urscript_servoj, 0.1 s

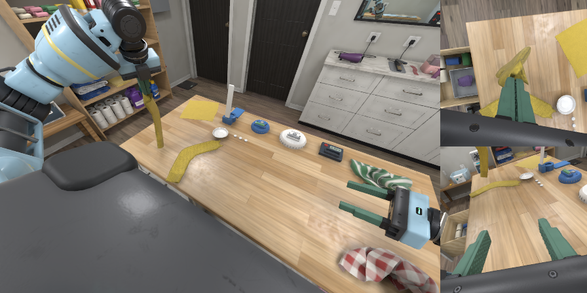R joints 37 28 -7 110 -88 79 -48, 464 -143 1017, 17 92 -34, 98 -18 -2, 68. L joints 98 77 -56 107 73 -115 -90, 425 519 1139, 13 31 -94, 93 -36 1, 1. Torso joints 471. Base. Head 32 47. Camera 137 42 1391, 58 36 -73, 53 -85 0
servoj([0.6526, 0.4803, -0.1235, 1.9157, -1.5388, 1.3851, -0.8329]) # right
rq_move(97) # right
servoj([1.7089, 1.3381, -0.9844, 1.8607, 1.2807, -2.0039, -1.5695]) # left
rq_move(253) # left
set_torso([0.471])
set_base([0.000, 0.000, 0.0000])
set_head([0.5599, 0.8189])

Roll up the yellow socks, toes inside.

servoj([0.6491, 0.4803, -0.1236, 1.9140, -1.5389, 1.3846, -0.8357]) # right
servoj([1.9389, 1.3521, -1.2044, 1.8939, 1.3271, -2.0193, -1.5074]) # left
rq_move(254) # left
set_torso([0.472])
set_head([0.5604, 0.8206])
